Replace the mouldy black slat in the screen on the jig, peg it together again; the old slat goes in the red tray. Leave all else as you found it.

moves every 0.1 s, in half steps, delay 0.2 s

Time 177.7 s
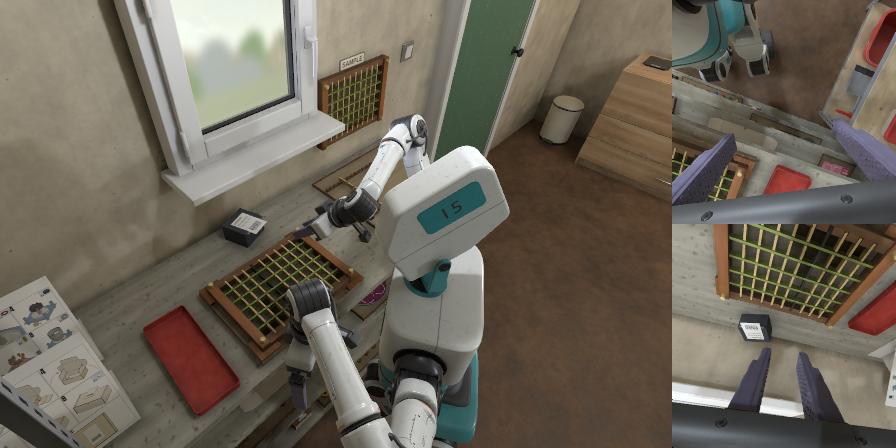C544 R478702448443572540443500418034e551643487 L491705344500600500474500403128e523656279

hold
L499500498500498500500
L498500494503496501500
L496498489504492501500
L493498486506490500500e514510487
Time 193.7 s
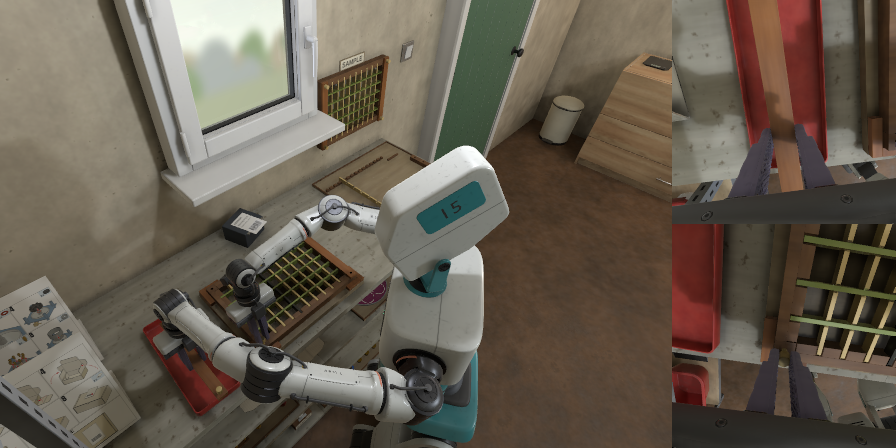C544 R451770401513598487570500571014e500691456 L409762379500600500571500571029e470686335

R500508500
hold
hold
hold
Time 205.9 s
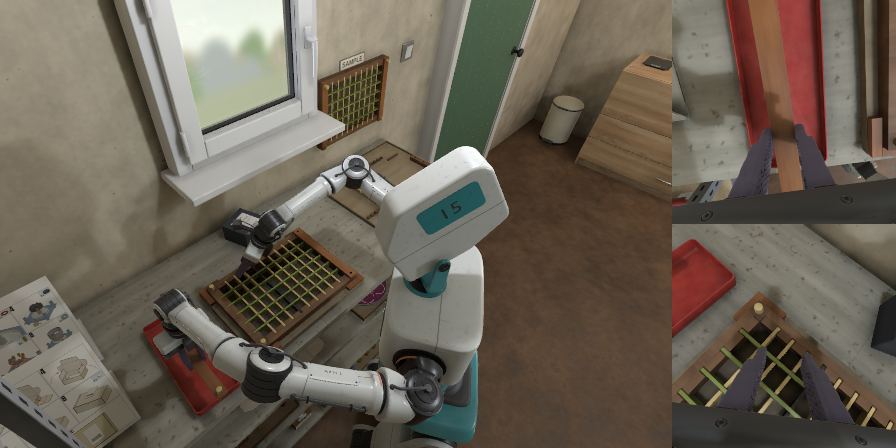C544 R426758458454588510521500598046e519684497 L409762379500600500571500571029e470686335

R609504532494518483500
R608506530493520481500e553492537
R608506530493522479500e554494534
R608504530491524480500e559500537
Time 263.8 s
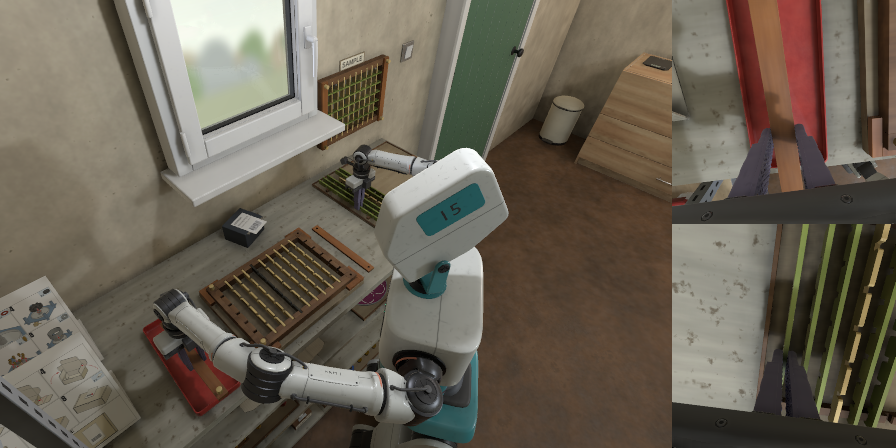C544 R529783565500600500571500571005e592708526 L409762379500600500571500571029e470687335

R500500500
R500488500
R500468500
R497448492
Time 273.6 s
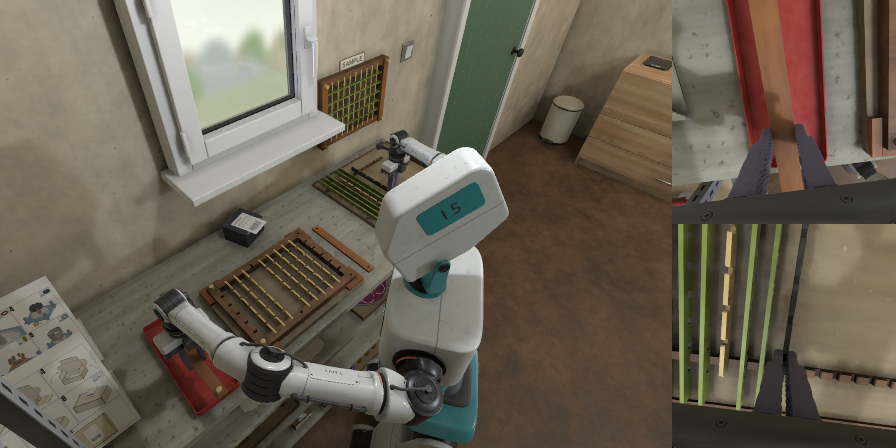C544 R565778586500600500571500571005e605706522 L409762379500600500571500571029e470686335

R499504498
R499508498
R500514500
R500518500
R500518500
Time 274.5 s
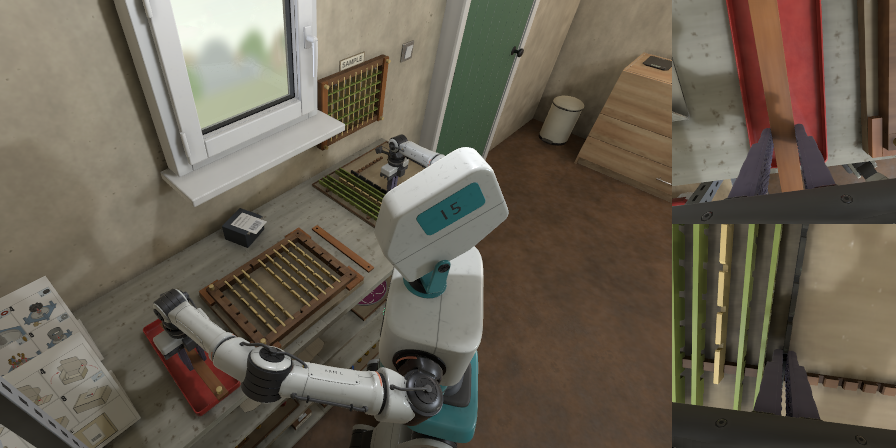C544 R565783586500600500571500571005e604706522 L409762379500600500571500571029e470686335

R500502500500500500513
hold
hold
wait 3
R500488500
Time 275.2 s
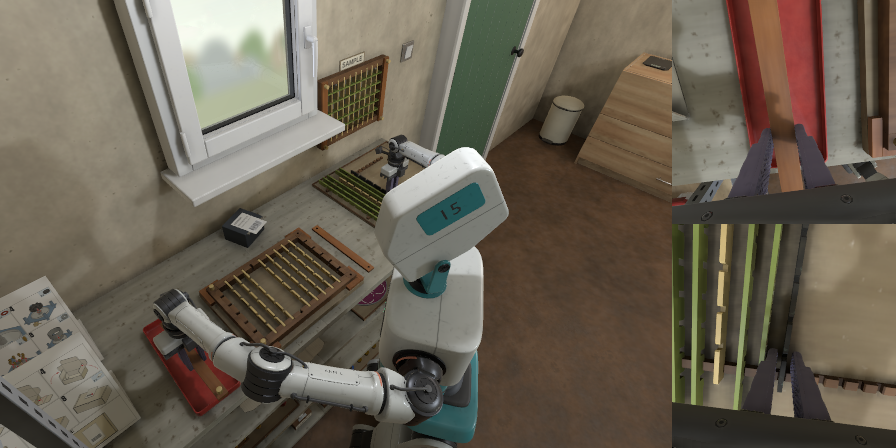C544 R565783586500600500571500571018e604706522 L409762379500600500571500571029e470686335

R500468500
R495450498
R485440494
R465446485
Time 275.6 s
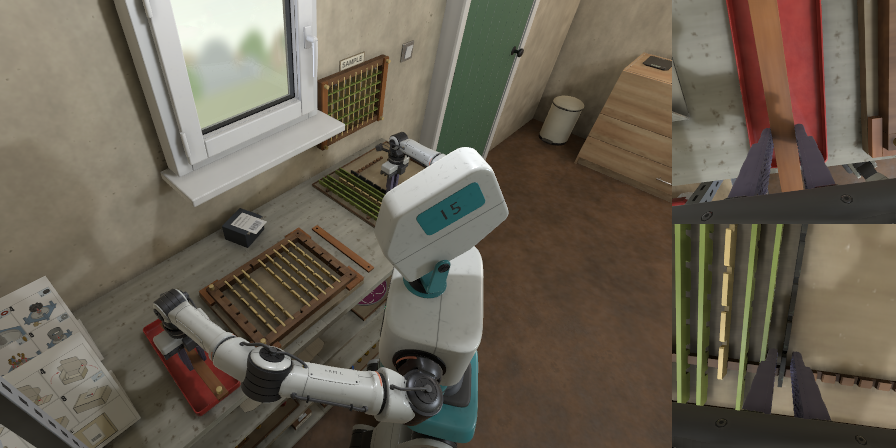C544 R565780586500600500571500571018e604705522 L409762379500600500571500571029e470686335

R438464473
R426484471
R434500474
R452508478
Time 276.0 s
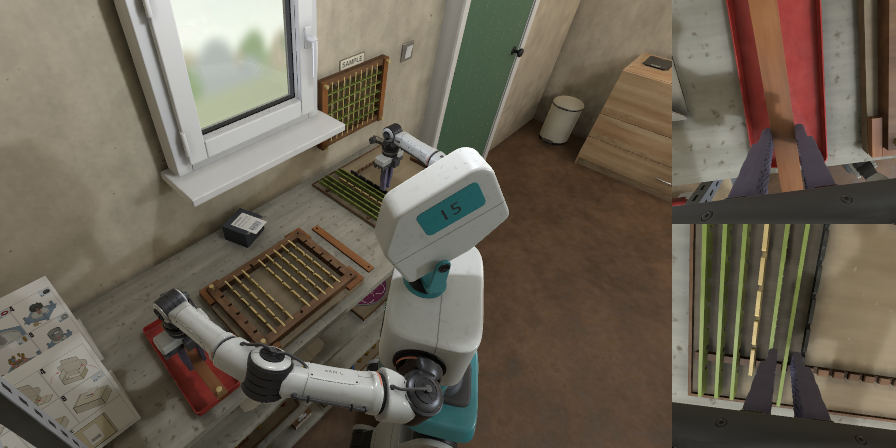C544 R555768581500600500571500571018e603705523 L409762379500600500571500571029e470686335

R472512486
R487510494
hold
R500502500
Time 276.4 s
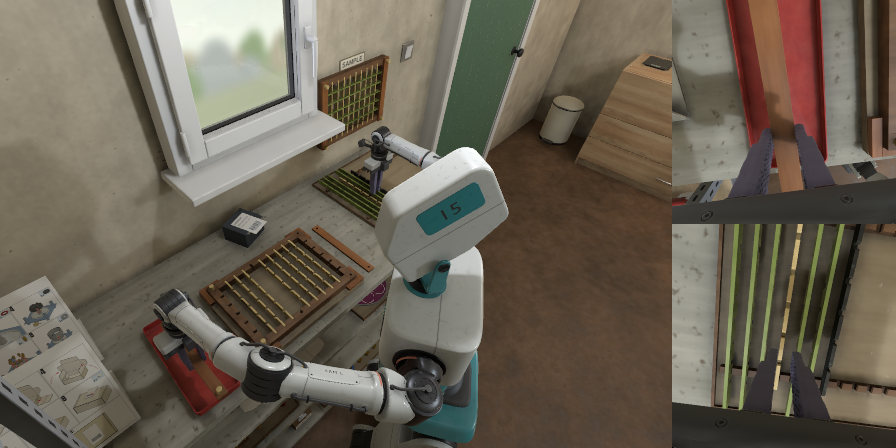C544 R546770578501600500571500571018e599706524 L409762379500600500571500571029e470686335

hold
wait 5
R503500501
hold
hold
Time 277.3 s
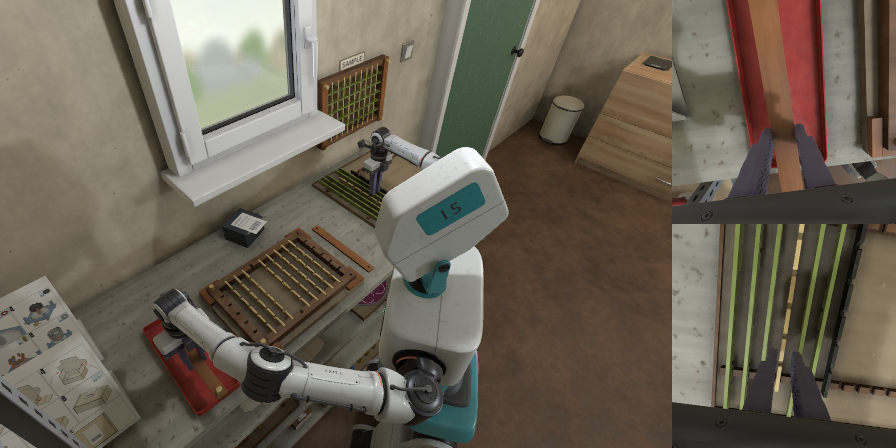C544 R546771577500600500571500571018e599706524 L409762379500600500571500571029e470686335

hold
R499512498
R497528497
R497544497
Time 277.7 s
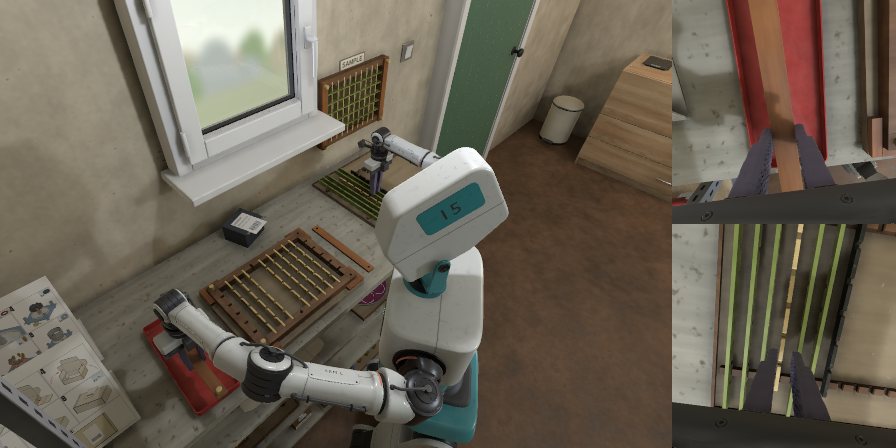C544 R546771578500600500571500571018e599706524 L409762379500600500571500571029e470686335

R499552496
R499542498
R500526500
R500512500
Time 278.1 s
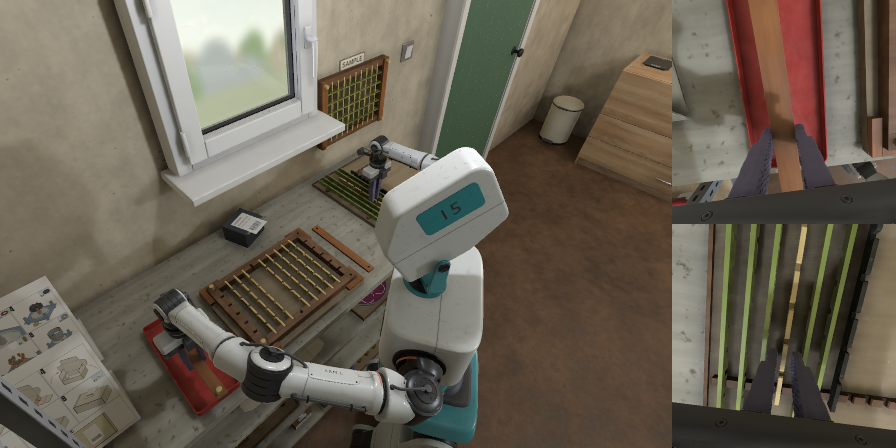C544 R546781577501600500571500571018e599706524 L409762379500600500571500571029e470686335

R500504500
hold
R500500500500500500482
hold
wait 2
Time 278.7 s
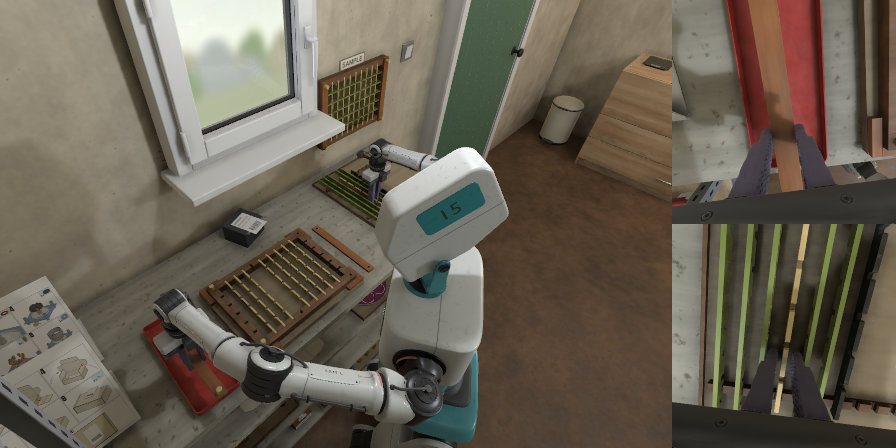C544 R546783577500600500571500571018e598706524 L409762379500600500571500571029e470686335

hold
hold
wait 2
R500492500
R500482500
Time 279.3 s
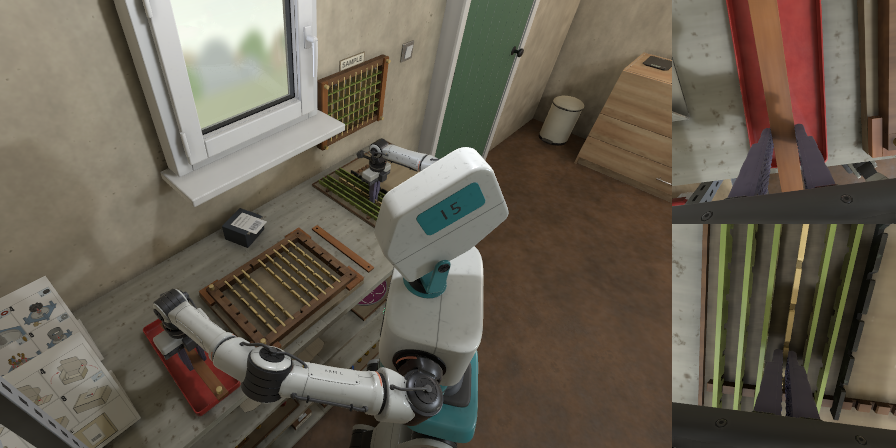C544 R546783577500600500571500571005e598706524 L409762379500600500571500571029e470686335

R500472500
R499462498
R490452484
R479448465
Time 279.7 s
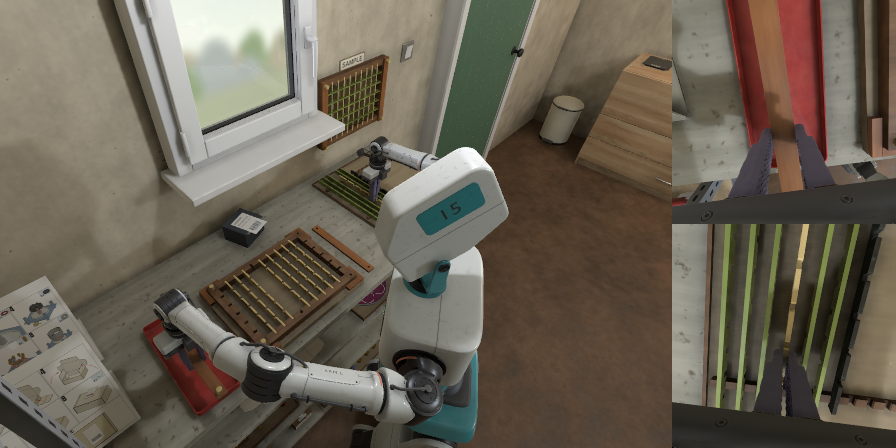C544 R546779577500600500571500571005e599706524 L409762379500600500571500571029e470686335

R466458440
R453472419e508502499
R445486409e503506501
R445494407e494504502
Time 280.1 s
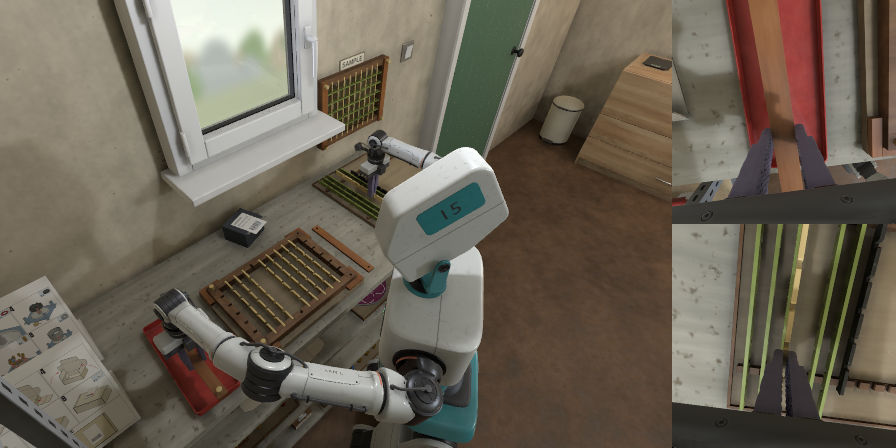C544 R541769569500600500571500571005e601705524 L409762379500600500571500571029e470686335

R445498407e487504505
R445500407
R444500405
R444500405
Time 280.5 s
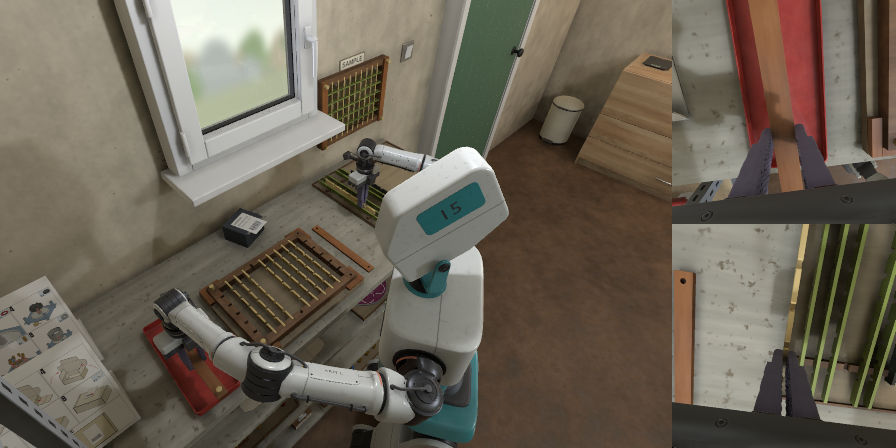C544 R531767552500600501571499571005e600706524 L409762379500600500571500571029e470686335

R445500407
R445500407
R445500407
R445500409
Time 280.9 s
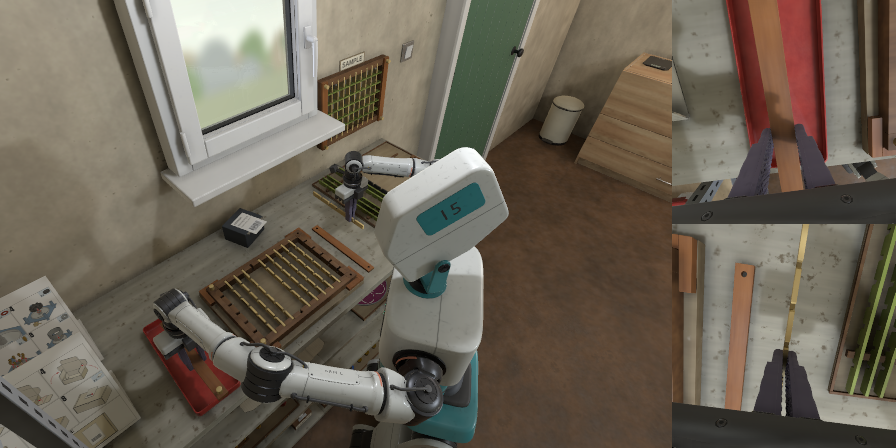C544 R518767531500600501571499571005e591707526 L409762379500600500571500571029e470686335

R445500409e426504507
R445500407e420502500
R445500407e416504495
R445500407e409504489
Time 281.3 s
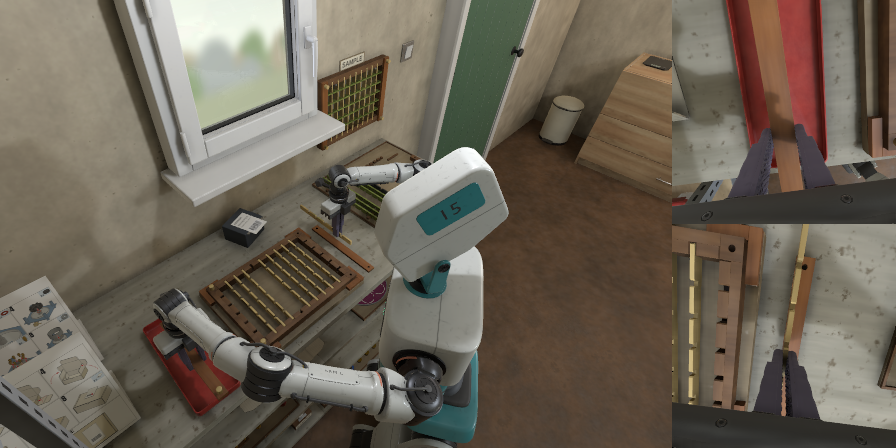C544 R505767507500600500571499571005e576709528 L409762379500600500571501571029e470686335

R445498407
R445498409
R445500409
R445500407
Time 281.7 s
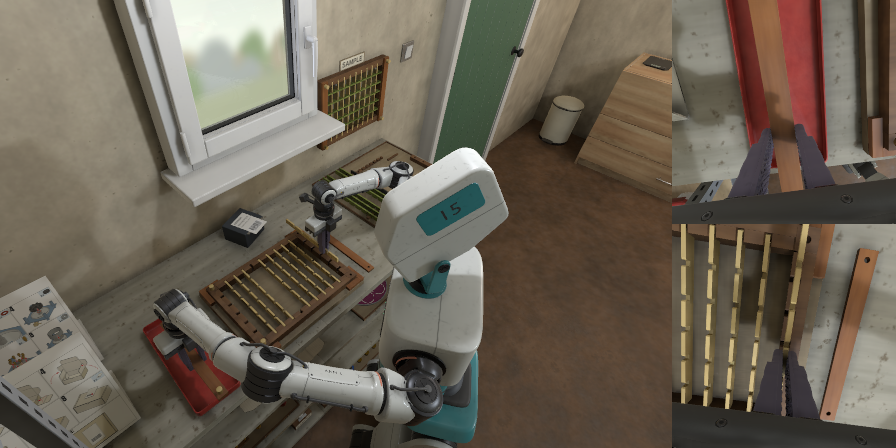C544 R493767486501600500571499571005e556710525 L409762379500600500571500571029e470686335

R445500407
R445500409
R445504409
R446506411
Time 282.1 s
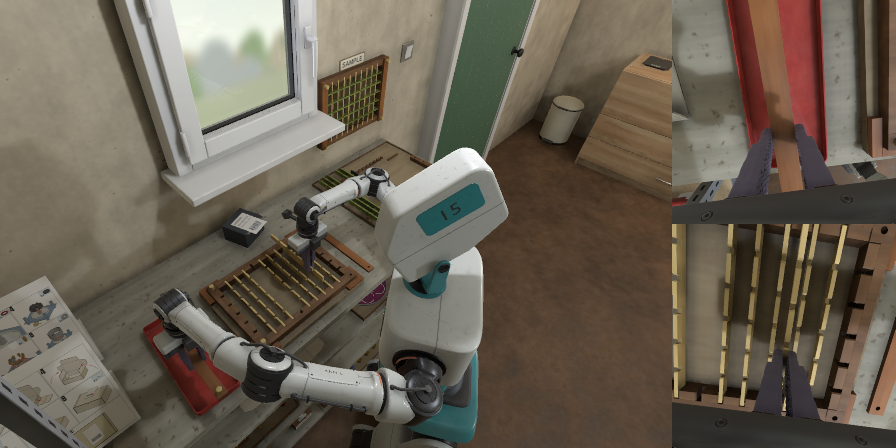C544 R480767466501600500571499571005e534711516 L409762379500600500571500571029e470686335

R452510423
R464516438
R478518461
R487516481
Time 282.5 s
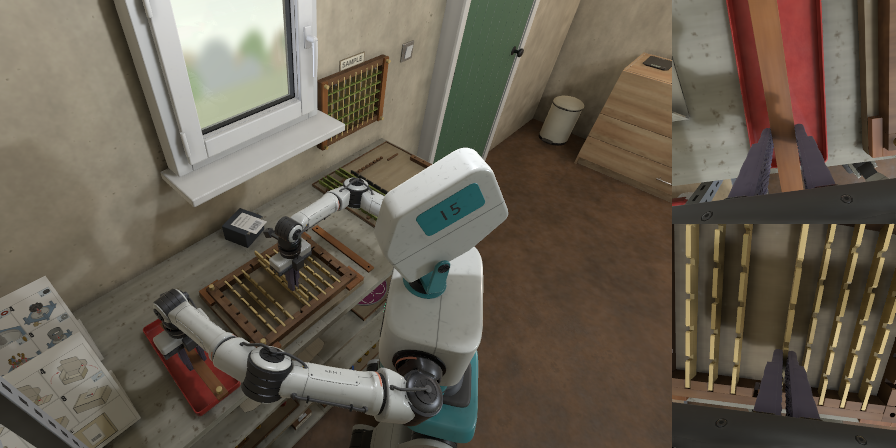C544 R469768446501600500571499571005e518711502 L409762379500600500571500571029e470686335

R495510493
hold
R500500500
hold
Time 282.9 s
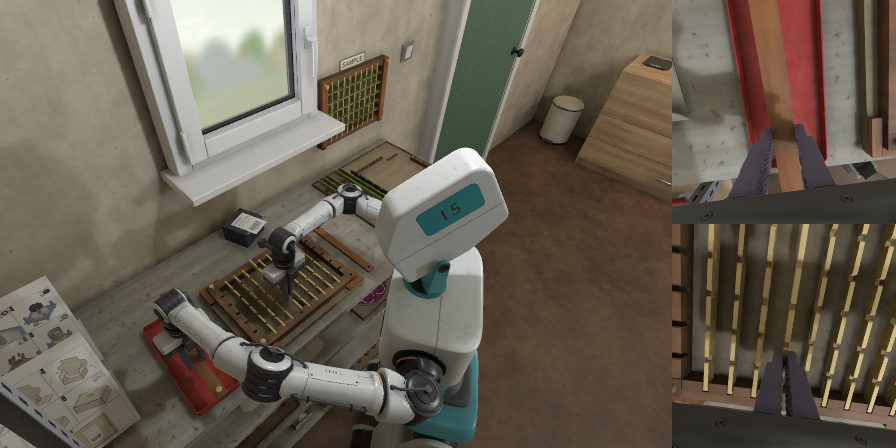C544 R465772441500600500571500571005e514713497 L409762379500600500571500571029e470686335

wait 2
R501502502
R501506502
R501512502
R500514500
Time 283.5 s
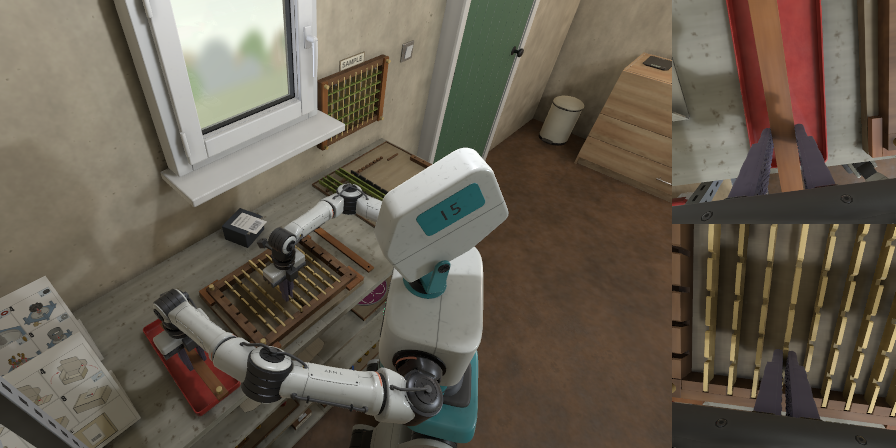C544 R465772441500600500571500571005e514713497 L409762379500600500571500571029e470686335

R500518500
R500520500
R500518500
R500514500
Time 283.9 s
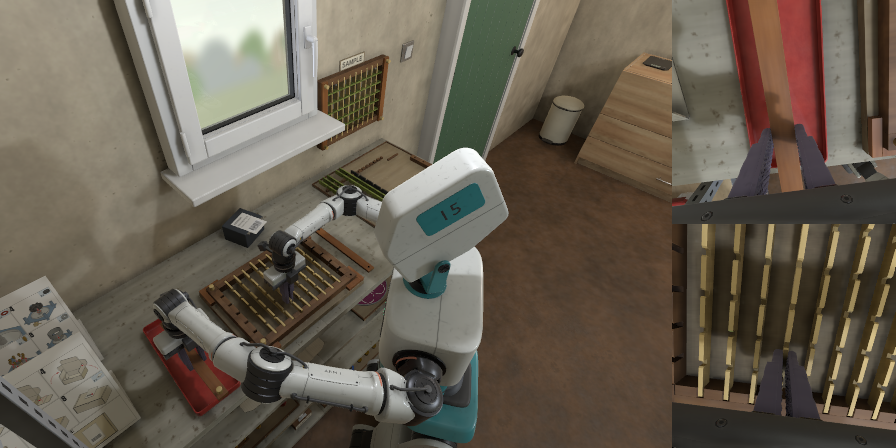C544 R466775441500600500571500571005e514715497 L409762379500600500571500571029e470686335

R500508500
R500504500
hold
hold
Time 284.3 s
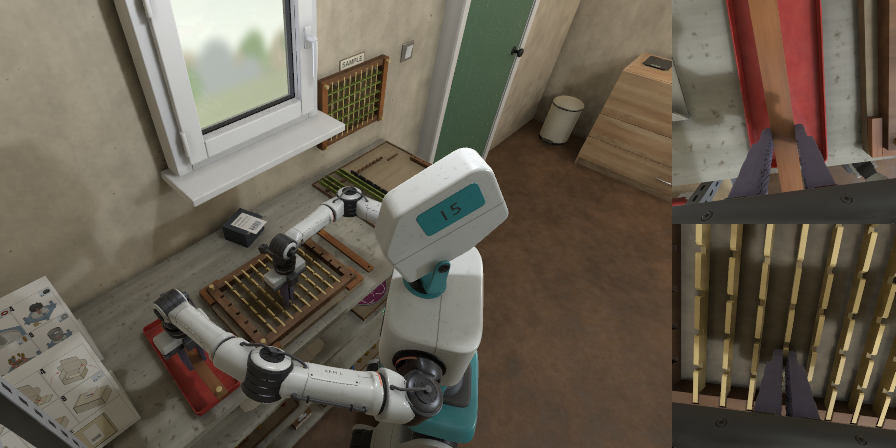C544 R466778441500600500571500571005e515716497 L409762379500600500571500571029e470686335

R500502500500500500513
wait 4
R500500500
R500488500
R500466500
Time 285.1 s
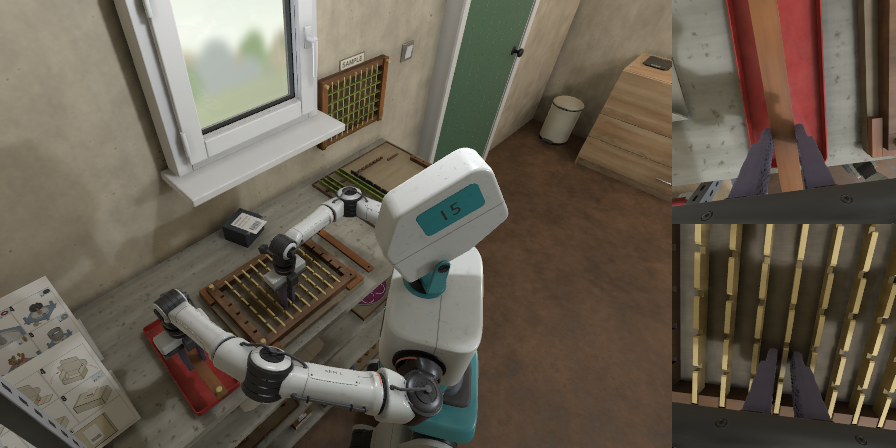C544 R466779441500600500571500571018e515716497 L409762379500600500571500571029e470686335

R507456514
R519460538
R532472561
R542484579
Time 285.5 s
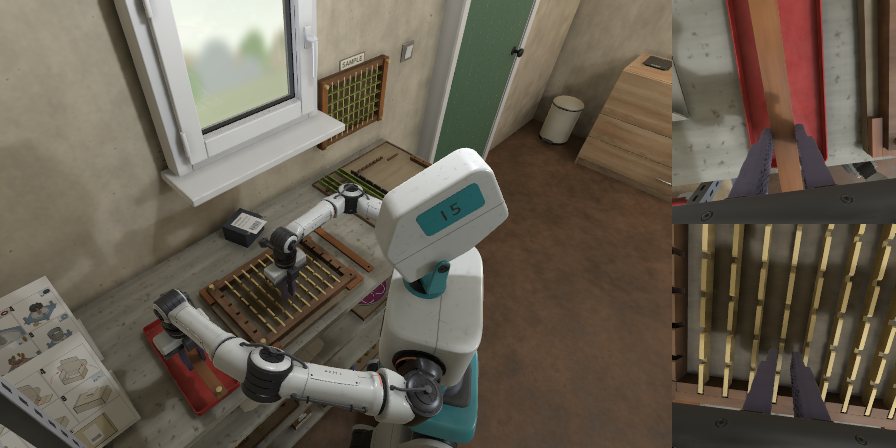C544 R467772443500600500571500571018e515713498 L409762379500600500571500571029e470686335

R545492588
R549496591e575490559
R549498591
R547500592
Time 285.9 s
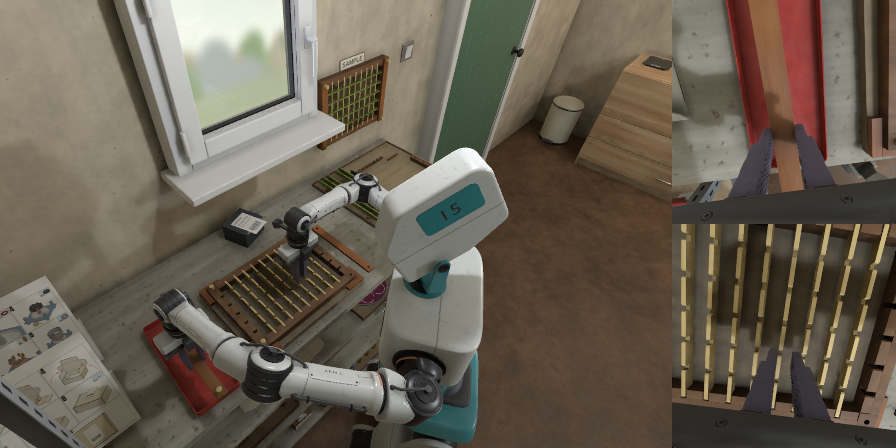C544 R474768458499600500571501571018e528712511 L409762379500600500571500571029e470686335

R546502590
R546500590
R549500591
R549500591
